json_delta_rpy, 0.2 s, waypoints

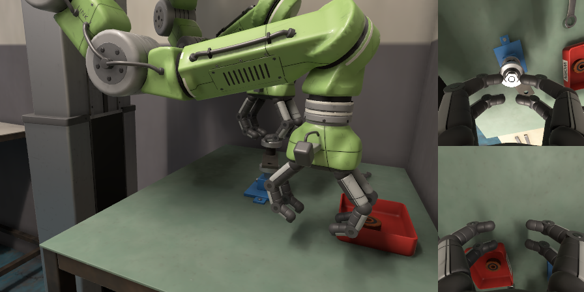R 420 -229 49, 0 0 -100, -94 34 0, 46, tips 18 -31 130, 18 31 131, -18 31 131, -18 -31 130. L 327 -26 118, 0 0 -100, 88 -48 0, 24, tips 19 20 130, 18 -19 131, -18 -17 129, -18 16 129. Base. Camera 373 -645 260, -22 94 -25, 97 24 3

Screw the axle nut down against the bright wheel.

{"right": {"position": {"x": 0.1, "y": -0.3, "z": -0.3}, "rotation": {"roll": 0.0, "pitch": -0.3, "yaw": 0.3}, "thumb": {"thumb_x": 0.0, "thumb_y": 0.3, "thumb_z": 1.0}, "index": {"index_x": 0.0, "index_y": 0.6, "index_z": -0.1}, "middle": {"middle_x": 0.0, "middle_y": 0.6, "middle_z": -0.1}, "ring": {"ring_x": 0.0, "ring_y": 0.5, "ring_z": -0.1}}, "left": {"position": {"x": 16.6, "y": 0.2, "z": 0.5}, "rotation": {"roll": 0.2, "pitch": -0.3, "yaw": 55.2}, "grip": 0.18, "thumb": {"thumb_x": 0.0, "thumb_y": -0.2, "thumb_z": 0.1}, "index": {"index_x": 0.0, "index_y": -0.2, "index_z": 0.0}, "middle": {"middle_x": 0.0, "middle_y": -2.4, "middle_z": 1.0}, "ring": {"ring_x": 0.0, "ring_y": 3.0, "ring_z": 1.3}}, "base": {"forward": 0.8, "left": -0.1, "turn_left": 0.0}}
